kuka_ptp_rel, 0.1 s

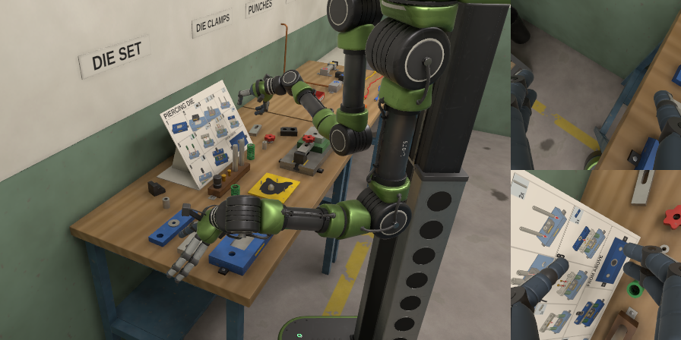R joints 63 -15 123 51 -53 98, 362 -582 206, 41 -52 -75, -89 -6 -44, 60, tips 0 -39 145, 12 38 146, -12 38 146. L joints 15 -9 114 50 -80 61, 540 232 155, 67 0 -74, 0 -100 0, 126, tips 0 75 145, 12 -74 147, -12 -74 147. Torso joints 754. Base. Camera 399 1057 869, -4 -86 -50, -100 3 3

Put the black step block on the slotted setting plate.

R: PTP_REL {A1 -2.03, A2 -0.75, A3 1.44, A4 3.39, A5 3.86, A6 -0.02}
R: GRIP(60.2)
